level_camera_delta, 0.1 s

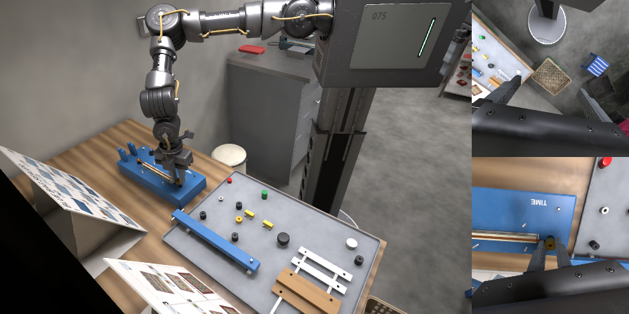R -207 625 648, 0 100 0, 95 0 -32, 20. L 535 249 600, 0 100 0, 100 0 -5, 110. Camera 714, -2 64 77, 100 2 0

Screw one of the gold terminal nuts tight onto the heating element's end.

R500500501500566499495 L500500501500500500500
